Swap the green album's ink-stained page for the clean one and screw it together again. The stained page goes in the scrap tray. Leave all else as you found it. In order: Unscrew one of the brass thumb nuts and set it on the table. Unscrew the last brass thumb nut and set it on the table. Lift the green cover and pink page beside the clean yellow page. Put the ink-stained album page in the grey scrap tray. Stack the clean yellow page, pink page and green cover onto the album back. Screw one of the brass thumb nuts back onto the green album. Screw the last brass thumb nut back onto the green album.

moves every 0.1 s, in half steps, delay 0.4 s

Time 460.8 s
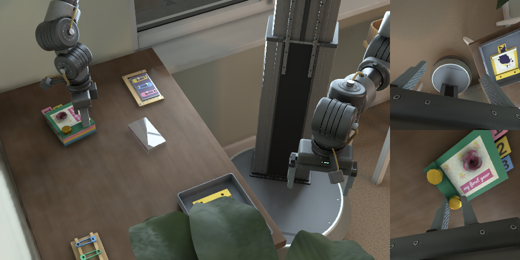C546 R421782531500600500479500598024e429679581 L567752447500600500402500518110e611710509

R501500502500500500510
R500500500500500500508
hold
R502498499
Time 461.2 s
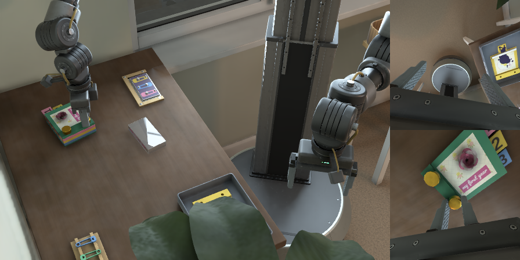C546 R421782531500600500485500599024e429679582 L567752447500600500402500518110e611710509

R503498501500496500500
R502498499500472500500
R500498500500442500500
R500498500500408500500
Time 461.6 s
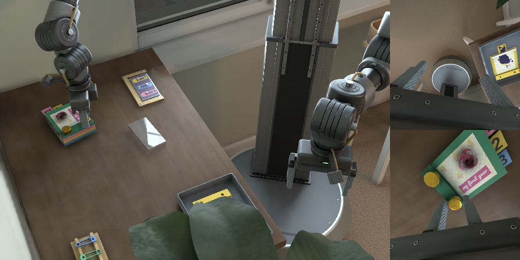C546 R421782531500600500485500599032e429679582 L567752447500600500402500518110e611710509

R500498500500386500500
R502498499500376500500
R500498500500372500500
R500500500500372500500
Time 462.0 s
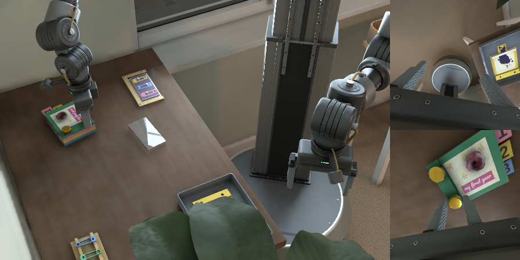C546 R422782531500600500461500592032e429678581 L567752447500600500402500518110e611710509

R498500501500372500500
R500500500500374500500
R501500502500374500500
R502498499500374500500
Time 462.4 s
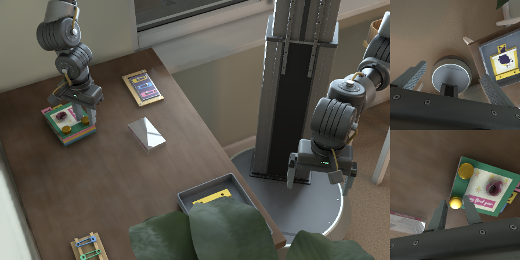C546 R422782531500600500405500533032e425674579 L567752447500600500402500518110e611710509

R502498499500372500500
R500500500500372500500
R501500502500374500500
R500500500500372500500
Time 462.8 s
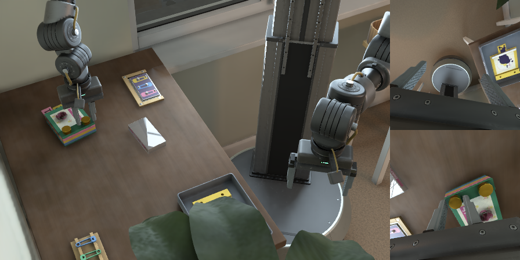C546 R422782531500600500413500450032e423670576 L567752447500600500402500518110e611710509

R500500500500372500500
R500500500500372500500
R500498500500372500500
R500498500500372500500
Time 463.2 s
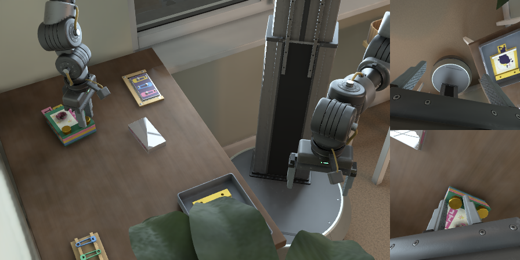C546 R422782531500600500481500402032e422667574 L567752447500600500402500518110e611710509

R500500500500374500500
R501500502500374500500
R502500499500374500500
R502500499500374500500
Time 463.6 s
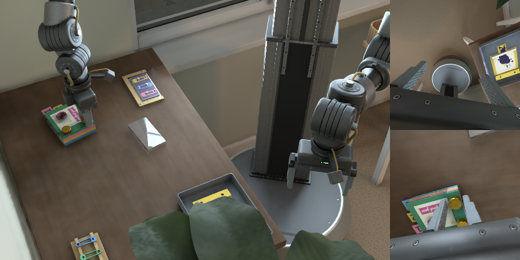C546 R422782531500600500563500422032e421665571 L567752447500600500402500518110e611710509

R500500500500376500500
R498500501500392500500
R500498500500416500483
R500498500500448500500
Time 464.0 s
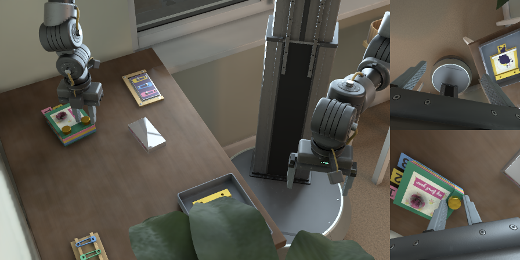C546 R422782531500600500600500496032e420663569 L567752447500600500402500518110e611710509

hold
hold
hold
hold
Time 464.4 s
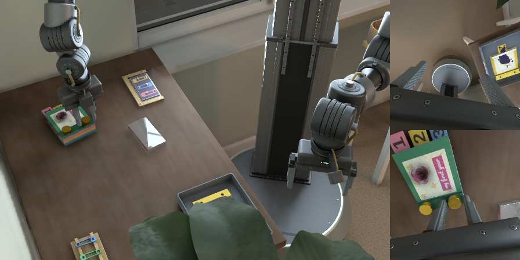C546 R422782531500600500581500559032e419662567 L567752447500600500402500518110e611710509

R501502502500504500500
R501504502500528500500
R500506500500558500500
R500508500500592500500
R501508502500612500500
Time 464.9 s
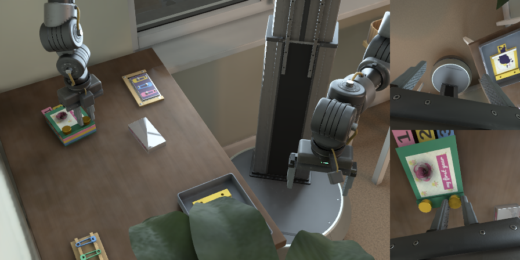C546 R422782531500600500578500563024e419662567 L567752447500600500402500518110e611710509

R501508502500624500500
R501508502500626500500
R501508502500628500500e504510507
R501508502500628500500
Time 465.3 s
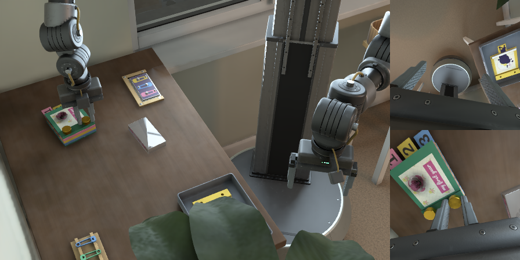C546 R422782531500600500597500524024e419663568 L567752447500600500402500518110e611710509

R503508501500628500500
R503508501500626500500
R503508501500628500500
R503508501500628500500
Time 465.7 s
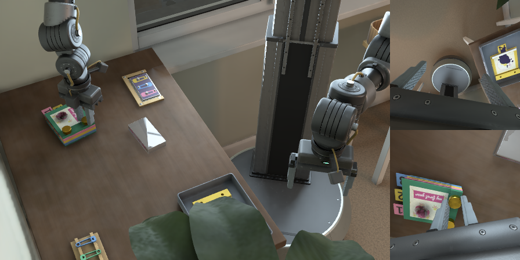C546 R421782531500600500583500444024e420664570 L567752447500600500402500518110e611710509

R503508501500628500500
R503508501500628500500
R502508499500626500500
R502508499500628500500
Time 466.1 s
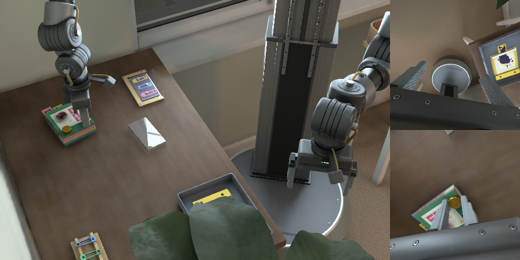C546 R421782531500600500512500401024e421666572 L567752447500600500402500518110e611710509

R502508499500626500500
R502508499500626500500
R502508499500628500500
R502508499500630500500
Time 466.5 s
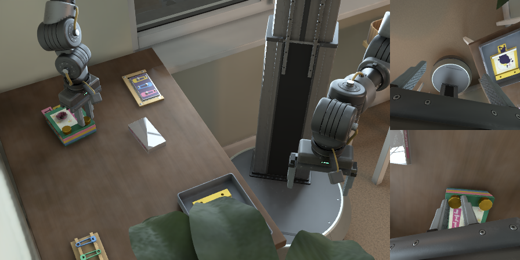C546 R421782531500600500433500425024e422669575 L567752447500600500402500518110e611710509

R502508499500628500500
R502508499500628500500
R502508499500628500500
R500508500500626500500e518524513
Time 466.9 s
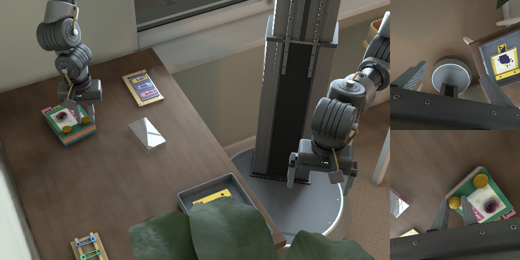C546 R422782531500600500400500501024e424672577 L567752447500600500402500518110e611710509

R500508500500628500500
R500508500500626500500
R500508500500610500500
R500508500500586500500
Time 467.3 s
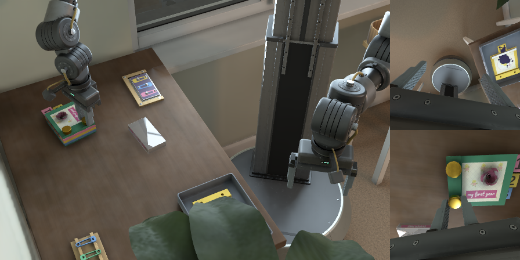C546 R422782531500600500434500575024e427676580 L567752447500600500402500518110e611710509

R500508500500552500500
hold
hold
hold
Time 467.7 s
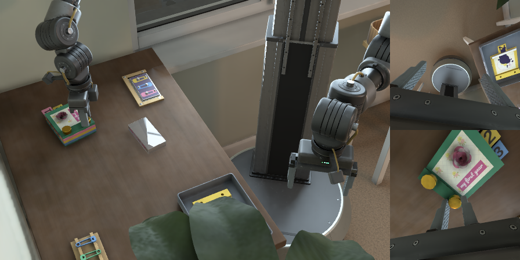C546 R422782531500600500506500600024e431681583 L567752447500600500402500518110e611710509

R500504500
R500502500500500500510
R500500500500500500508
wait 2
R500500500500496500500
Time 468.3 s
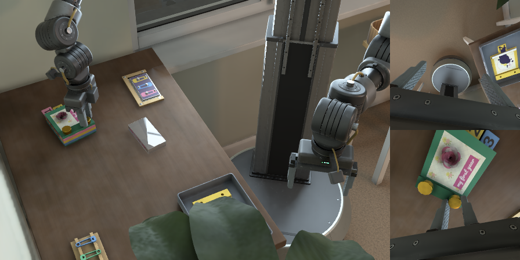C546 R422782531500600500521500598024e432683584 L567752447500600500402500518110e611710509

R500500500500472500500
R500500500500442500500
R500498500500408500500
R500500500500384500500
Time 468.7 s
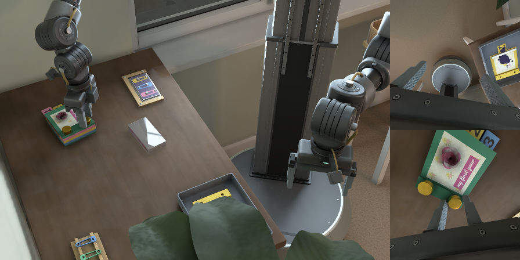C546 R422782531500600500521500598032e432683584 L567752447500600500402500518110e611710509

R500500500500374500500
R502500499500372500500
R500498500500370500500
R500500500500372500500
